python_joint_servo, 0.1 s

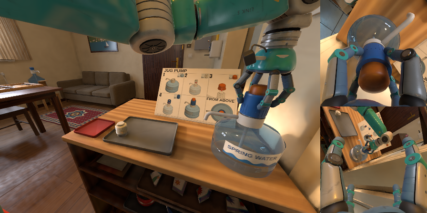R joints 20 107 52 139 -53 60 -61, 252 -195 523, 63 60 -50, 73 -68 10, 126, tips 0 -73 123, 72 0 123, 0 72 123, -72 0 123. L joints 87 11 -56 56 -106 101 161, 531 -1 196, 0 1 -100, -22 98 1, 55, tips 0 34 123, 34 0 123, 0 -34 123, -35 0 123. Torso joints 401. Head 35 22. Camera 153 54 291, 76 54 -37, 58 -82 0
right.servo_j([0.351, 1.874, 0.913, 2.423, -0.931, 1.052, -1.061])
right.gripper.move(0.126)
right.move_thumb(0.000, -0.073, 0.123)
right.move_index(0.072, 0.000, 0.123)
right.move_middle(0.000, 0.072, 0.123)
right.move_ring(-0.072, 0.000, 0.123)
left.servo_j([1.515, 0.200, -0.977, 0.981, -1.848, 1.755, 2.809])
left.gripper.move(0.055)
left.move_thumb(0.000, 0.034, 0.123)
left.move_index(0.034, 0.000, 0.123)
left.move_middle(0.000, -0.034, 0.123)
left.move_ring(-0.035, 0.000, 0.123)
torso.move(0.401)
head.move(0.616, 0.381)

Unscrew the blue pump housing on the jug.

left.servo_j([1.517, 0.200, -0.980, 0.979, -1.844, 1.754, 2.775])
left.gripper.move(0.059)
left.move_thumb(0.000, 0.037, 0.123)
left.move_index(0.037, 0.000, 0.123)
left.move_middle(0.000, -0.037, 0.123)
left.move_ring(-0.038, 0.000, 0.123)
